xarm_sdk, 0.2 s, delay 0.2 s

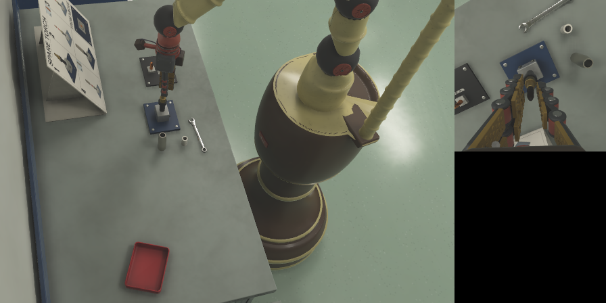R 508 -167 161, -1 1 -100, 54 84 0, 18. Base. Camera 932 759 1432, -33 -43 -84, -90 42 14
arm.set_servo_cartesian([507.8, -166.7, 160.9, 179.8, -0.5, 147.0])
arm.set_gripper_position(117)
base.move(0.0, 0.0, 0.0)

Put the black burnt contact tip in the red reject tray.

arm.set_servo_cartesian([509.7, -165.1, 161.8, 179.9, -0.5, 122.0])
